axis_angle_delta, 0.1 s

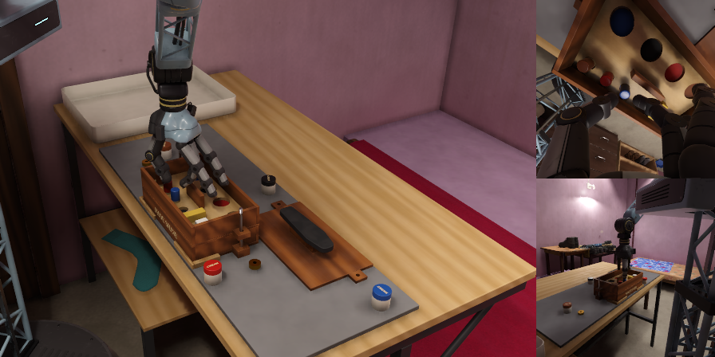R 433 185 141, -1 -5 -100, 98 -20 0, 24, tips 0 -25 176, 30 112 167, 0 22 178, -30 112 167. Camera 889 -1025 891, -16 85 -51, 98 20 2

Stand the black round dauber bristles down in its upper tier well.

position: -0.5 1.5 1.9; rotation: -0.03 0.19 0.98 2.6; gripper: 2.4; thumb: 0.0 0.0 0.0; index: 0.0 1.2 -0.9; middle: 0.0 0.0 0.0; ring: 0.0 1.1 -0.9
